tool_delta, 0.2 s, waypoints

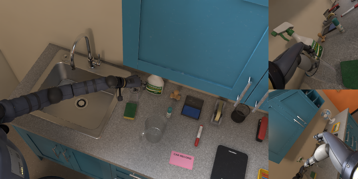R 11 1052 260, 12 3 99, 99 -2 -12, 96, tips 15 -12 123, 21 106 124, 4 106 125, -13 107 122, -28 104 102. L 63 1421 908, 33 92 22, -91 38 -18, 26, tips 15 -26 124, 24 -67 125, 7 -68 125, -10 -40 66, -22 -39 60. Camera 2413, 2 84 54, 100 -2 0

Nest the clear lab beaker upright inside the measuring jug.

R500500500 L500500500500500500493t500496500i500504500m500504500r500500500l501500499
